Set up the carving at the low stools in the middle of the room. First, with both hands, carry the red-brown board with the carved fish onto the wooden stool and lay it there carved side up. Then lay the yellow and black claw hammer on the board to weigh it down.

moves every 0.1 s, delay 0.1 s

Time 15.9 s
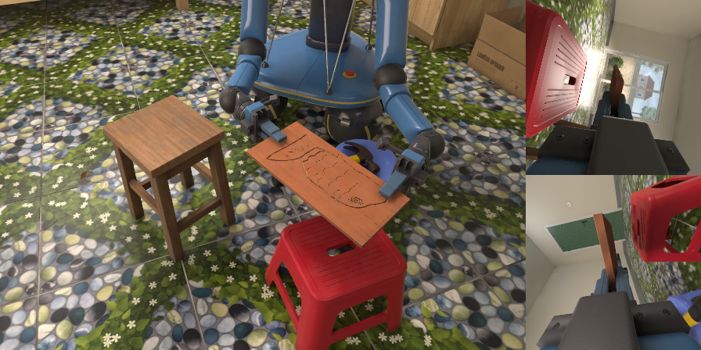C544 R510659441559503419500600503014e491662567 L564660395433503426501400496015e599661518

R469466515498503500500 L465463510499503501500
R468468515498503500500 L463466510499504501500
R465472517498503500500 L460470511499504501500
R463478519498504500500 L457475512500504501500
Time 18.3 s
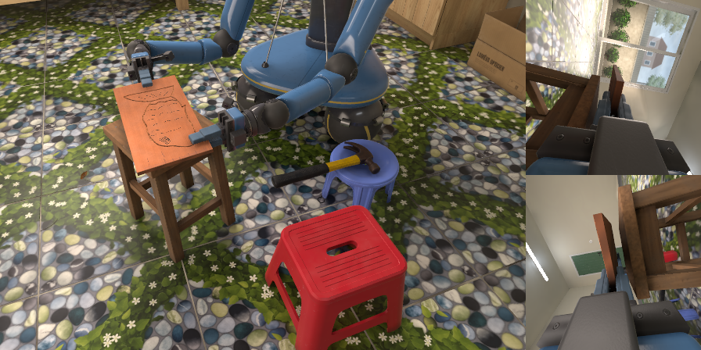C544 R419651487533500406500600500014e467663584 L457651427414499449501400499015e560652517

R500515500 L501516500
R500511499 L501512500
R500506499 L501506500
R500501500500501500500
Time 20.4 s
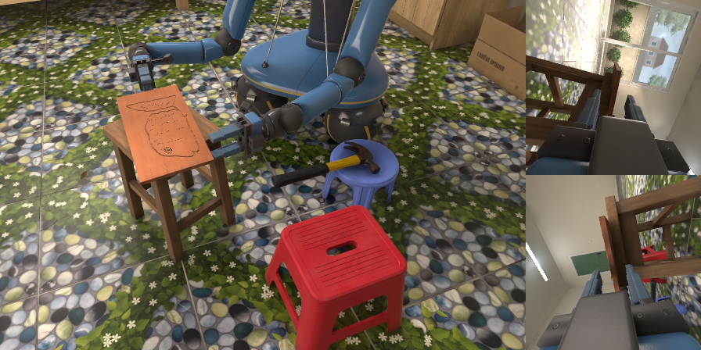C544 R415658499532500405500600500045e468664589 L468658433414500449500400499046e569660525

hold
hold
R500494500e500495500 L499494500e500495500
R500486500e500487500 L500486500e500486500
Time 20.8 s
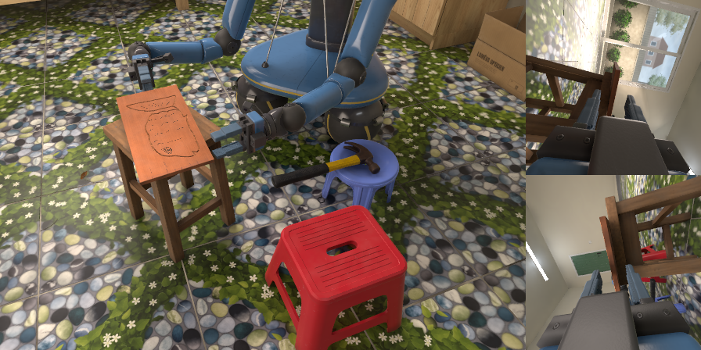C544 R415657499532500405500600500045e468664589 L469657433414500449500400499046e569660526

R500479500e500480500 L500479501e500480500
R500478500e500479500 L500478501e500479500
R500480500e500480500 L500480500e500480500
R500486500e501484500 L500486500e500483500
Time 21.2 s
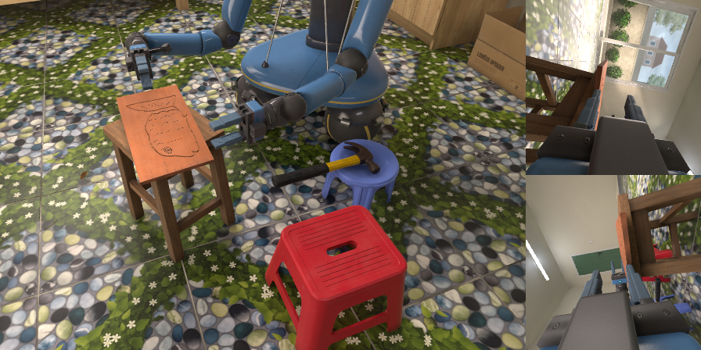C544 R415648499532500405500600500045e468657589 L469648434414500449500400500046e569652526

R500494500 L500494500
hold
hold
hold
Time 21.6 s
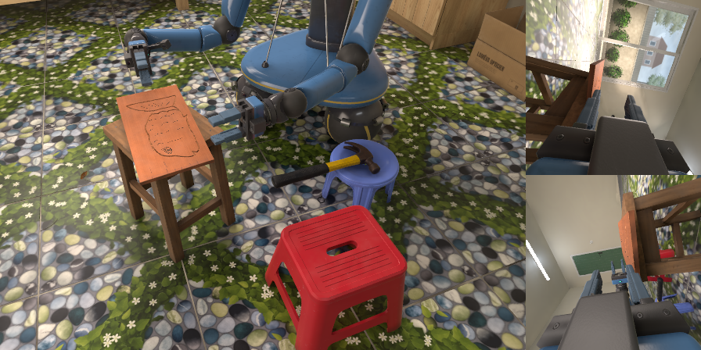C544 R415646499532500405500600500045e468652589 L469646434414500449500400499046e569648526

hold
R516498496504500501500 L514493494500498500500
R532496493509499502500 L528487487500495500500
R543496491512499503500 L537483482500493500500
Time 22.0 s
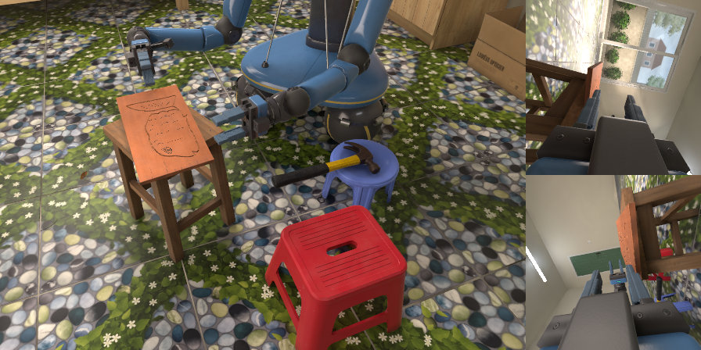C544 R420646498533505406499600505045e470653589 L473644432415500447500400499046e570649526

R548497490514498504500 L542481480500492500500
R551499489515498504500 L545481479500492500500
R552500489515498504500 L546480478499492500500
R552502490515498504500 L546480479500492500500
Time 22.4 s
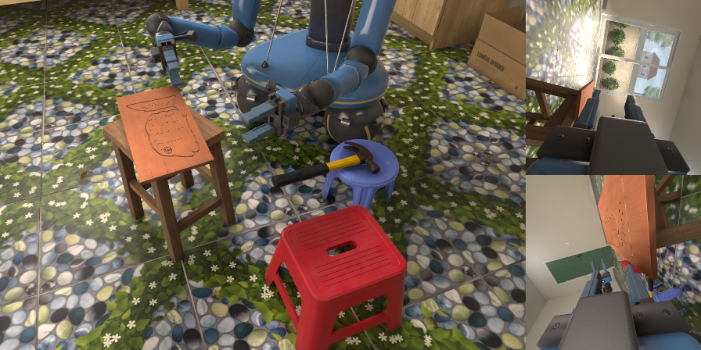C544 R441645493534527410493596526045e480656591 L492636422422500437500400500046e576651527

R552503490515498504500 L546479479500491500500
R552505490515498504500 L545479478500491500500
R551507490515498504500 L545480478500491500500
R551508491515498504500 L546480479500491500500
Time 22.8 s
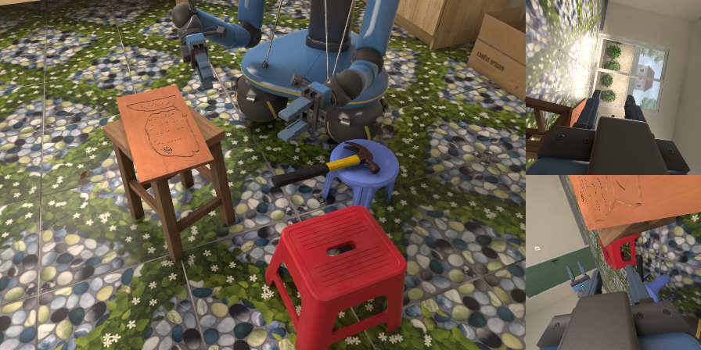C544 R464647488533550420486587548045e487657591 L512627413431501428500400499046e581651526

R551509491514498504500 L546480479500492500500
R551511491514498504500 L545480479500492500500
R550512491515498504511 L544480480500492500500
R550514491515498503500 L541482482499492500500
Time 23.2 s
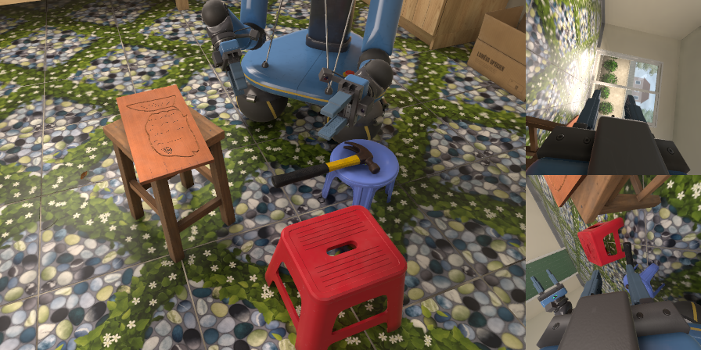C544 R487651484531568434480573566045e490657586 L533618403441501419500400499046e585650522

R550515491515498503500 L538483483499492500500
R549517492515498504500 L534486485500493500500
R549518492514498504500 L530487486500495500500
R548519492514498504500 L526489488500495500500
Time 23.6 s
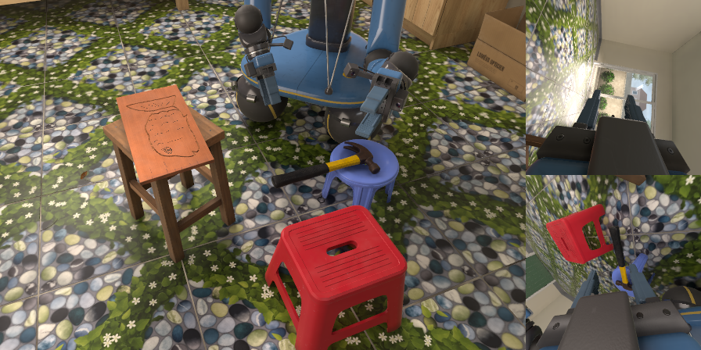C544 R509659480528583452474554580056e495654576 L549611396450500414500400500046e589648517

R547520493514498503500 L521491491500496500500
R547521493514498503500 L512494495500498500500
R547521493513498504500
R546522493513499504500
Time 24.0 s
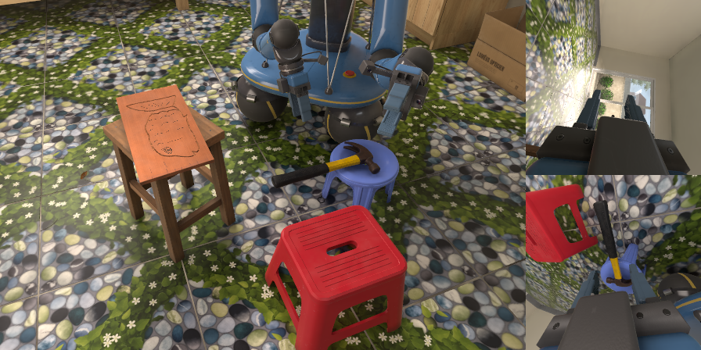C544 R531668476524593473469534589056e503650564 L556608393453500411500400500046e591647514

R544523493513499503500
R541522493512498502500
R537520494511498502500
R532519495509499502500
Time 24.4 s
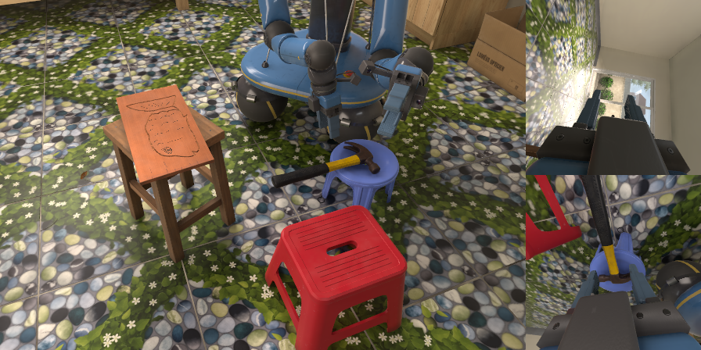C544 R550678473519598492466514593056e513642553 L556608393454500411500400500046e591647514

R528517495508499502500
R524515495507500502500
R520512497505500501500
R511506499
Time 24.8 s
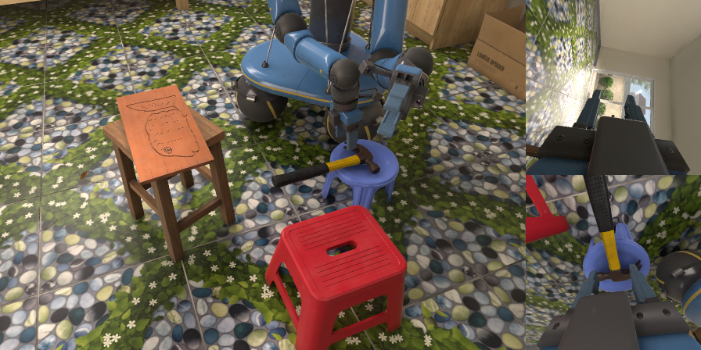C544 R562686471516599505465501594056e522632543 L556608393454500411500400500046e591647514

R503501499501500500500
hold
hold
R500513500
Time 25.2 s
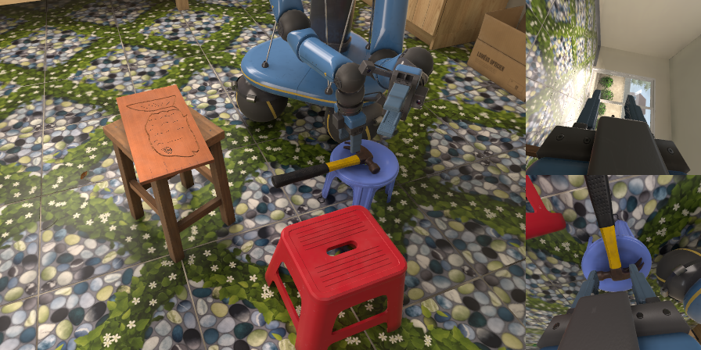C544 R564687471516599507465499594056e524628541 L556608393454500411500400500046e591647514

R500525501
R500528501500500499500
R500526500
R500523500
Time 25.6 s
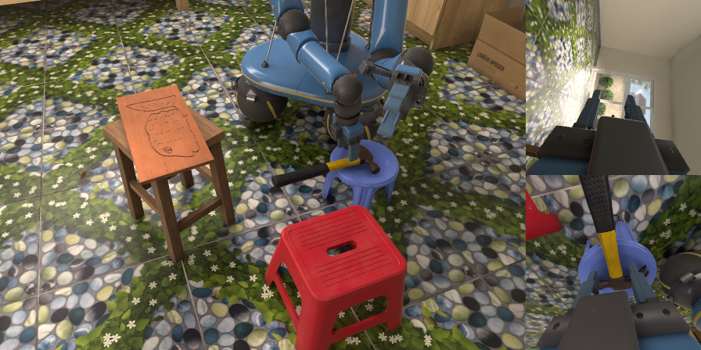C544 R564697471517598507465500594056e524628540 L556608393454500411500400500046e591647514

R500519500
R500516500
R500513500
R500507500
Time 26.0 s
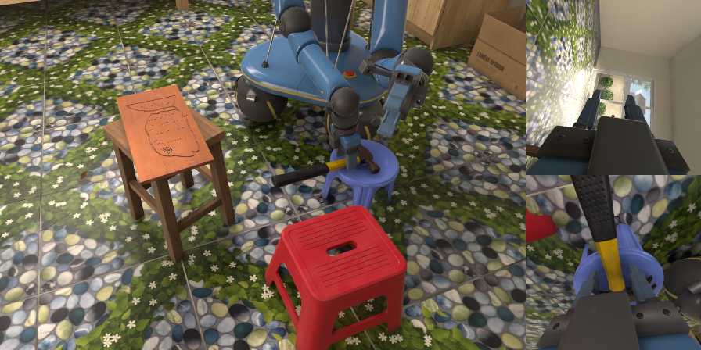C544 R564706471517598507465500594056e524625538 L556608393454500411500400500046e591647514

R500502500
hold
R500500500500500500460
R500499500500500500460
R500499500500500500460
hold
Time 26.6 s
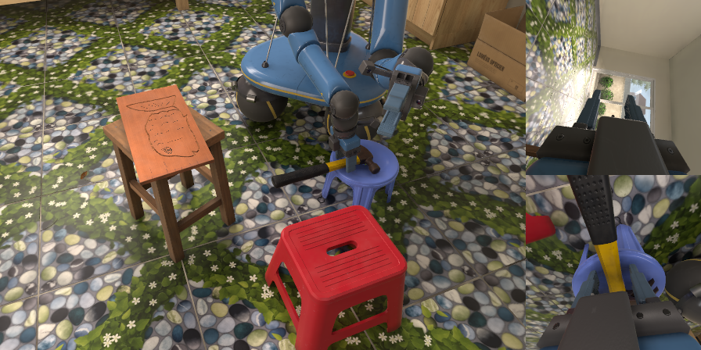C544 R564707471517598506465500594056e525624537 L556608393454500411500400500046e591647514

hold
R501499500500500500460
R501499500500500500469
hold
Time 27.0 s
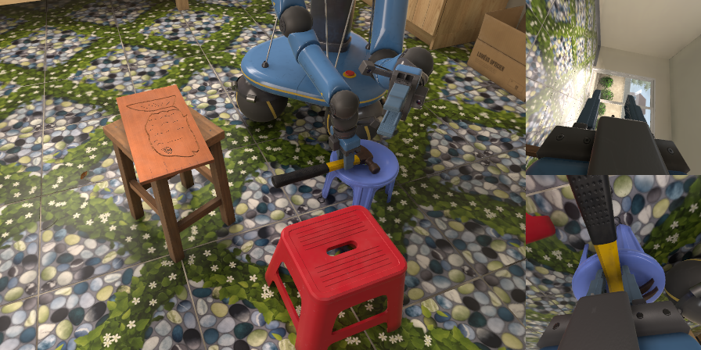C544 R564707471517598507465500594031e525624537 L556608393454500411500400500046e591647514

hold
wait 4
R500489499
R500478500
R500469499
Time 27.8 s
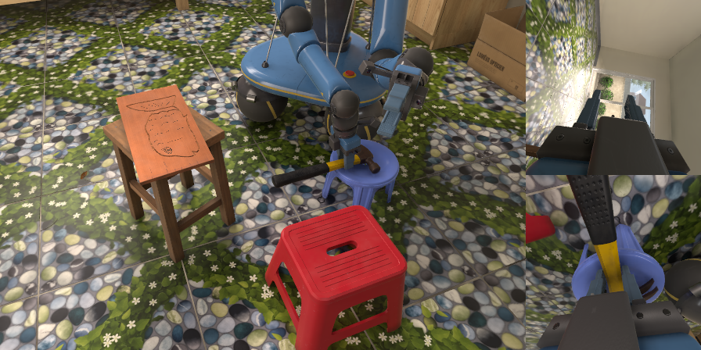C544 R564706471516598507465499594031e525625538 L556608393454500411500400500046e591647514

R500467500
R500478499
hold
hold
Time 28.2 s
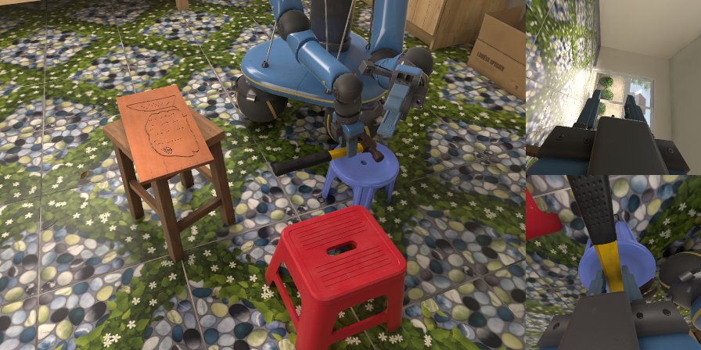C544 R564694471516598507465500594031e524628541 L556608393453500411500400500046e591647514

hold
R500497500
hold
R496491497500501500500
R490478490500504500500
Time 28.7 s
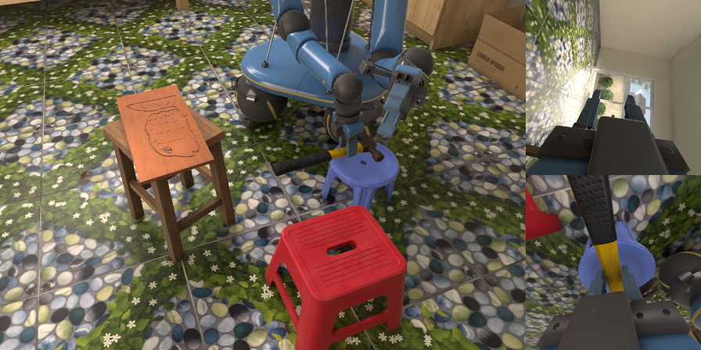C544 R564694471516598507465499594031e524628541 L556608393453500411500400500046e591647514

R484466484500507499500
R480459481500508499500
R478456479500509500500
R478454478500509500500
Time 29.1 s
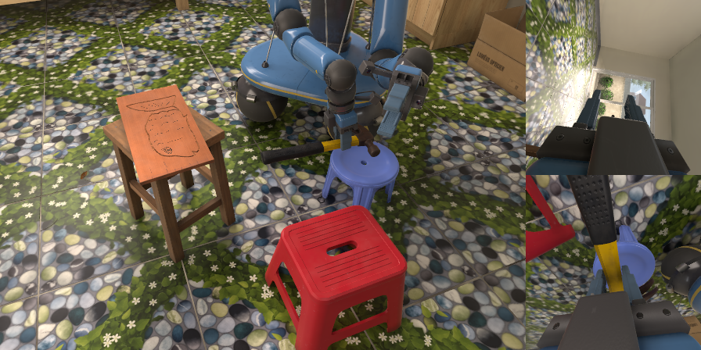C544 R556680464517598505475500597031e521626537 L556608393453500411500400500046e591647514

R477454478500509500500
R476454477500509500500
R474455478499510500500
R470458480499512500500
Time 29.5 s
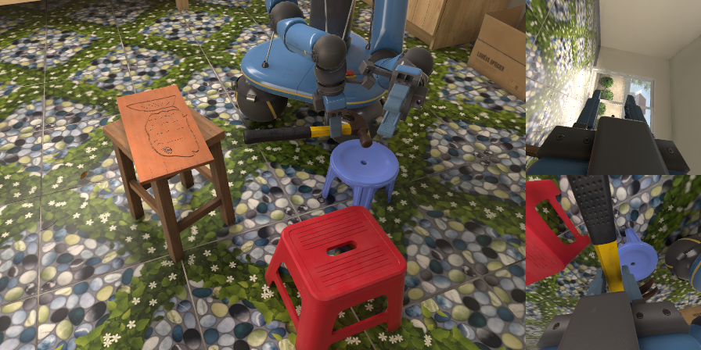C544 R545660454517598502490500599031e517618530 L556608393454500411500400500046e591647514

R463465483500514500500
R456473485500515500500
R451480488500517500500
R449484491500518500500
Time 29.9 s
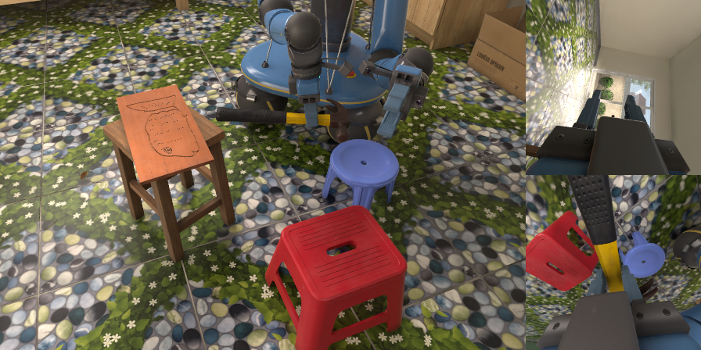C544 R528647447517599498512500599031e509612524 L556608393453500411500400500046e591647514

R447488493500517500500
R446491494500517500500
R446493494499518500500
R446495495499518500500
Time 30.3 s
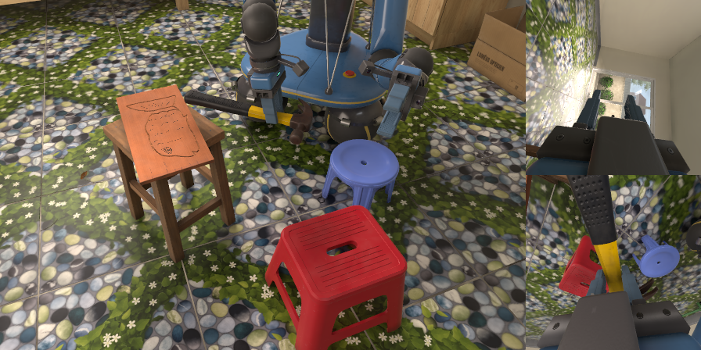C544 R504643443515599494539500592031e497611523 L556608393453500411500400500046e591647514

R446496496500518499500
R446496497500518499500
R446497497499518500500
R446497497499517500500
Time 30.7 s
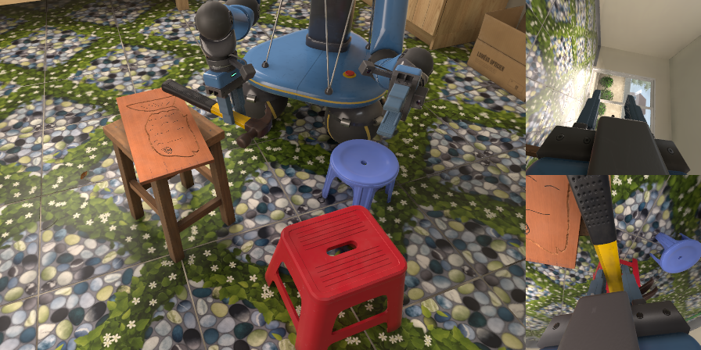C544 R479642442514598490564499577031e485609523 L556608393453500411500400500046e591647514

R447497497500517500500
R448497497500517500500
R451497497499516500500
R455497498499515500500
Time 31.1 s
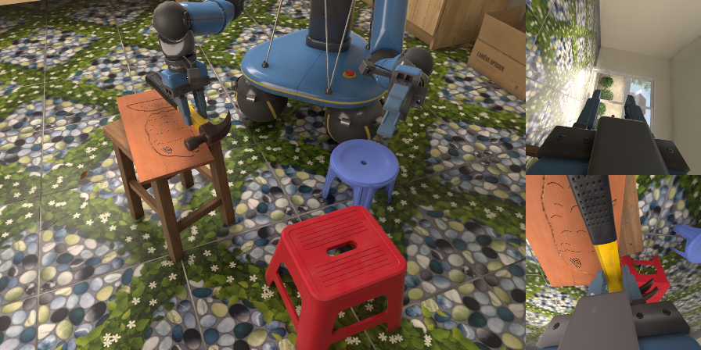C544 R456642441511599487582499557031e474604523 L556608393453500411500400500046e591647514

R463501499500512500500
R471508499500509500500
R479514499499506500500
R489516499499504500500
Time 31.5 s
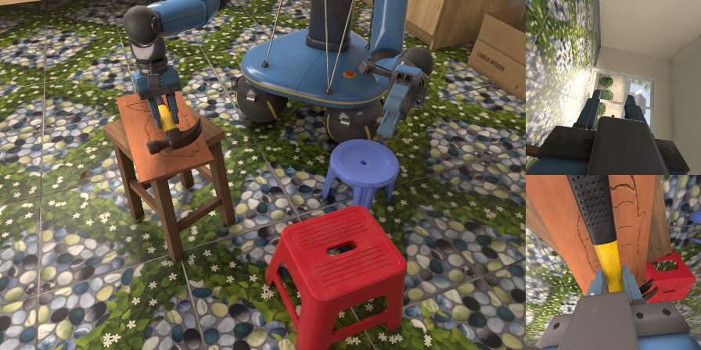C544 R440646440508599485591499542031e466597523 L556608393454500411500400500046e591647514

R496515499
R500512500
R501507500
hold
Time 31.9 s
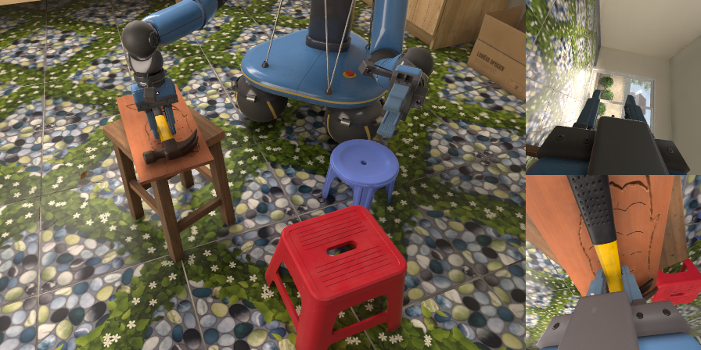C544 R438653440508598484592499540031e464596523 L556608393454500411500400500046e591647514

R501500500500500500500
hold
hold
R501501501500500499521
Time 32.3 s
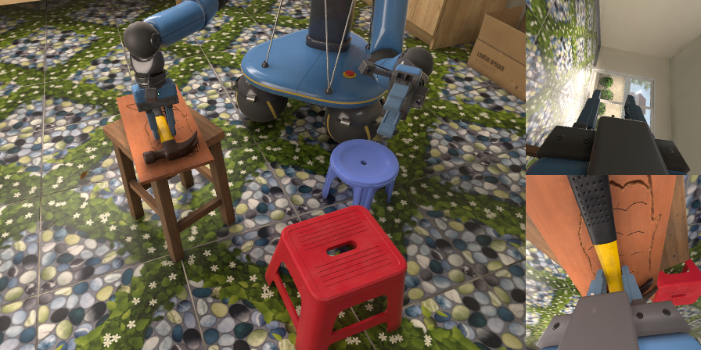C544 R438653440506598484592501540031e465597523 L556608393453500411500400500046e591647514

hold
hold
hold
hold
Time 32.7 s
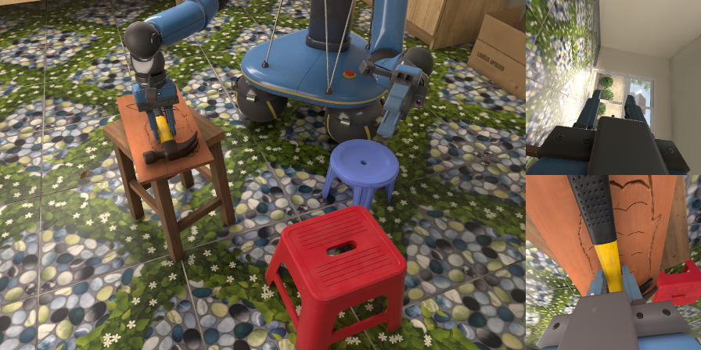C544 R438653440506598484592501540033e465598523 L556608393454500411500400500046e591647514

R500500500
hold
hold
R500493500
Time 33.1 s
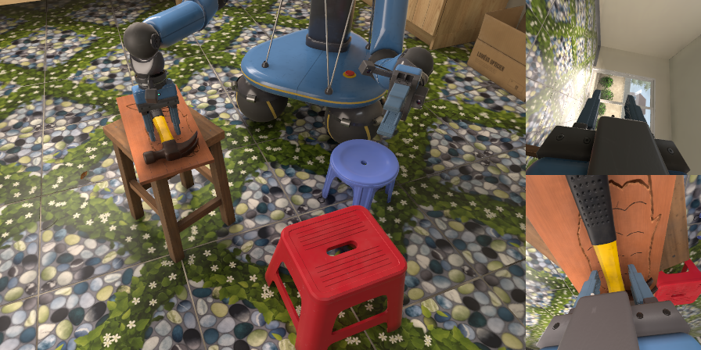C544 R438654440507598484592500540052e465597523 L556608393454500411500400500046e591647514

R500481500
R500469501498500501500
R501463503495500502500
R502464507492500503500
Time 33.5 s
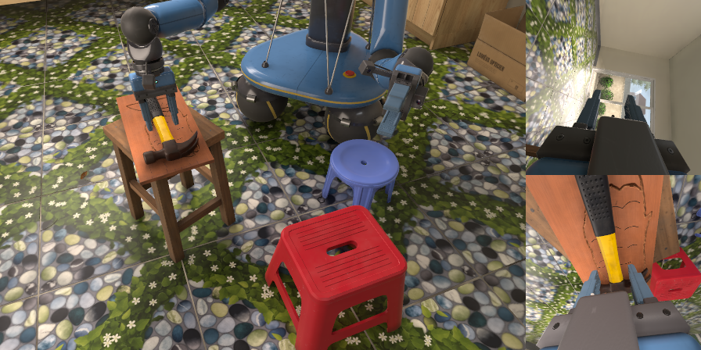C544 R438644440506598481592502540052e465598523 L556608393453500411500400500046e591647514

R503468509489500504500
R504473510488500504500
R504476510488500504500
R503478509489500504500
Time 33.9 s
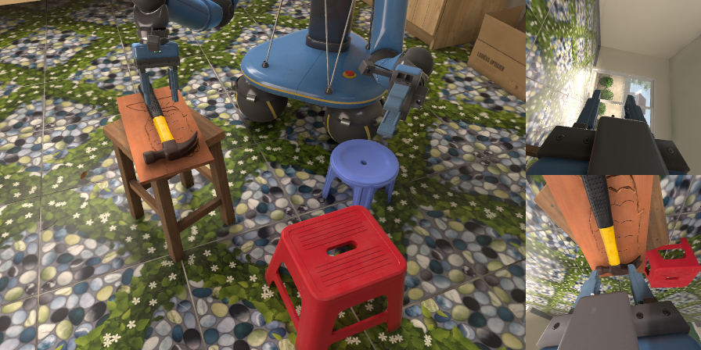C544 R440630444500594465591514538052e467611529 L556608393453500411500400500046e591647514

R503480508490500504500
R502486506493500503500
R501494503497500501500
hold
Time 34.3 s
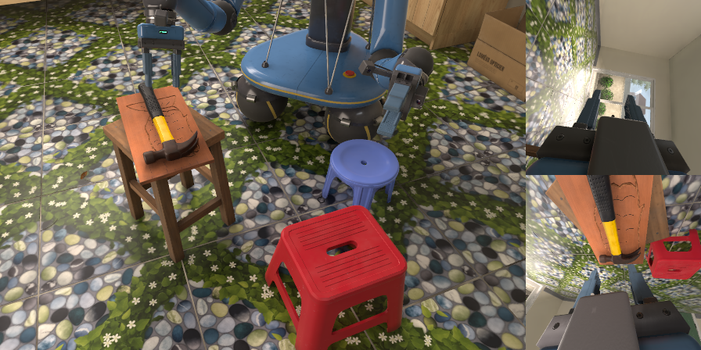C544 R441623447495588453590524536052e468619533 L556608393453500411500400500046e591647514

hold
hold
hold
hold
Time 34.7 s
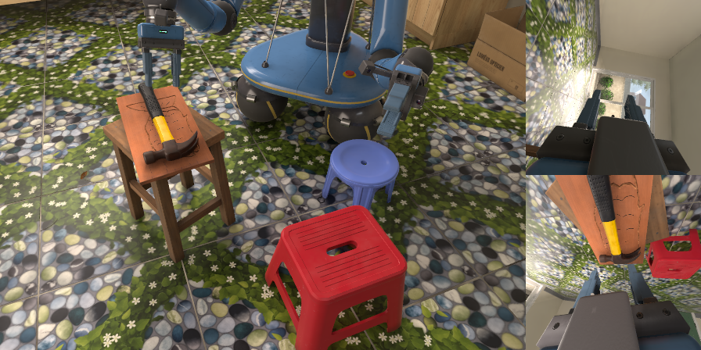C544 R441623447496588453590524536052e468619534 L556608393454500411500400500046e591647514

hold
hold
hold
hold
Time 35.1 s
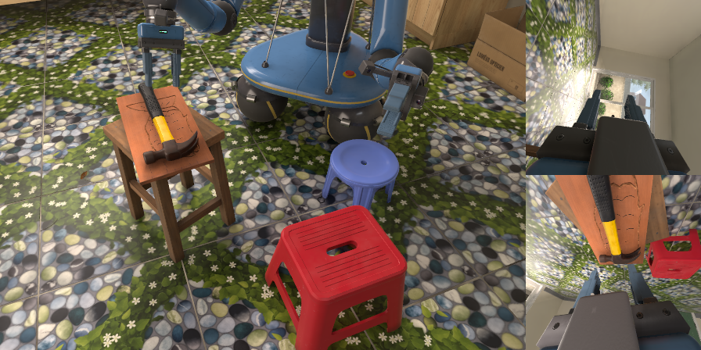C544 R441623447496588453590524536052e468619534 L556608393454500411500400500046e591647514

done
